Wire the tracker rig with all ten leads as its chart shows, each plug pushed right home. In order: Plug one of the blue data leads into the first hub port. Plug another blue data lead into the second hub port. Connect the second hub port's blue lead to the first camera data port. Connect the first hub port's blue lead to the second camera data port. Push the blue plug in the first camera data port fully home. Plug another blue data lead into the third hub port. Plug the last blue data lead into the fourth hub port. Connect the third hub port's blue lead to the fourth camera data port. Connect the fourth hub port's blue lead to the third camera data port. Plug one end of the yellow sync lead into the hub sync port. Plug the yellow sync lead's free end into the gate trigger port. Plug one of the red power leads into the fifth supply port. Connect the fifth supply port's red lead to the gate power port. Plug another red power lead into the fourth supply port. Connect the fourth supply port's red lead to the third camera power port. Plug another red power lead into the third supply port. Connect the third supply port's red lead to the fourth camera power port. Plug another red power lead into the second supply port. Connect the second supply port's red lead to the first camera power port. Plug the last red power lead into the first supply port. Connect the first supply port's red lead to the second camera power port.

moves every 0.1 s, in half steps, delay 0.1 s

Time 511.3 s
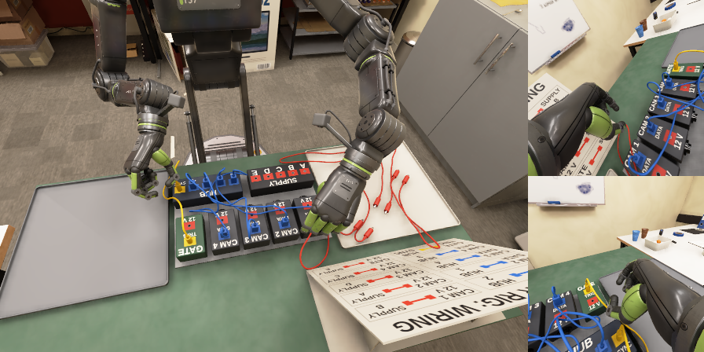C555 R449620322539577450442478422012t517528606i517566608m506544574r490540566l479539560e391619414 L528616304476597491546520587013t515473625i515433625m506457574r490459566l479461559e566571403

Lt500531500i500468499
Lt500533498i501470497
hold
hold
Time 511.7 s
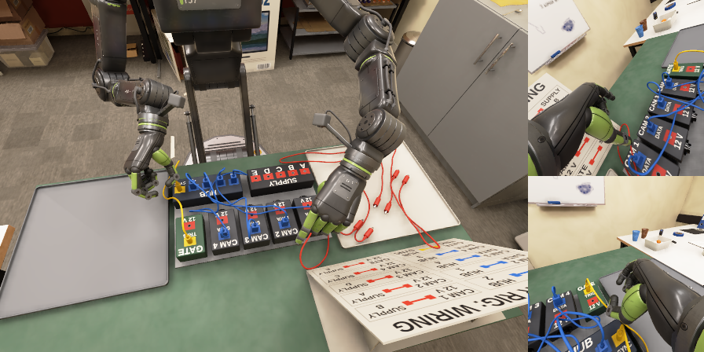C555 R449620322539577450442478422012t517528606i517566608m506544574r490540566l479539560e391619414 L528616304476596491546520587064t515506625i515399625m506457574r490459566l479461559e566571402

Lt500503499i500498499
hold
hold
hold
L512500512499494498500t500486501i500515501
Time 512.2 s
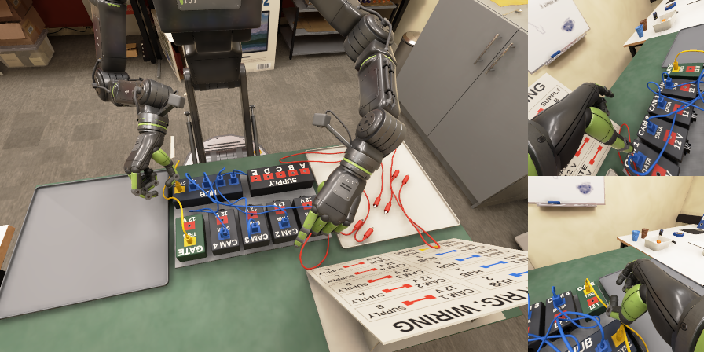C555 R449620322539577450442478422012t517528606i517566608m506544574r490540566l479539560e391619414 L528616304476597491546520587071t515512623i515395623m506457574r490459566l479461559e566571402

L527502521499488494500t500484500i499518498
L548506532498482489500t500485498i500514498
L565510540499474487500t500494498i500505497
L572514545499470484500t500495499i500503500
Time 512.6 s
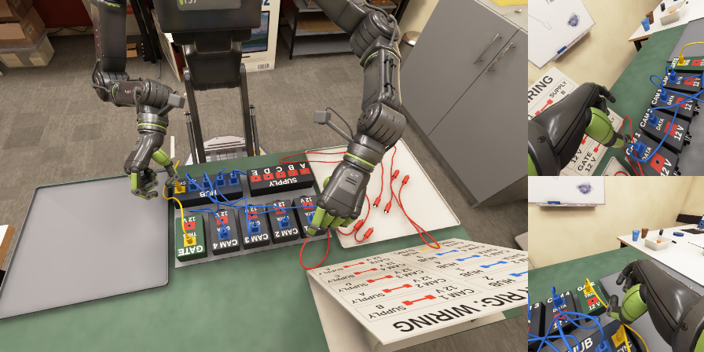C555 R449620322539577450442478422012t517528606i517566608m506544574r490540566l479539560e391619414 L534617308481597488539519590047t515497623i515412622m506457574r490459566l479461559e572570408

L573514546499470484500t501487502i501513500m500500498r500500498l500500499
L572512545500468486500t500500498i500500499m499500500r500500501l500500501
L573512542502468485500t500495501i500505499m500500499r500500499l501500500
L573514542504470483500t501488500i501511498m500500497r500500498l501500498
